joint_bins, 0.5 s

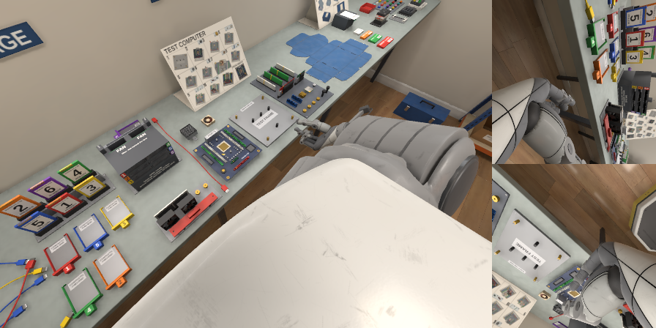R joints -32 9 48 135 66 -78 145, 296 -536 205, 99 13 -6, -6 4 -100, 9, tips 16 33 135, 16 68 135, 7 47 80, -11 44 71. L joints -34 56 -51 109 27 28 119, 205 227 51, 33 -93 15, -67 -11 74, 104, tips 9 10 133, 25 -112 135, 6 -113 135, -11 -113 131. Torso joints 912. Base. Head -47 59. Camera 96 -49 752, 36 -38 -85, -73 -69 0

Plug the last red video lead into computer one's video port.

128 128 128 129 128 128 128 21 128 128 128 128 128 128 128 128 128 128 128 128 128 128 128 128 128 129 128 255 128 128 128 128 128 128 128 128 128 128 128 128 128 129 10 128 128 128
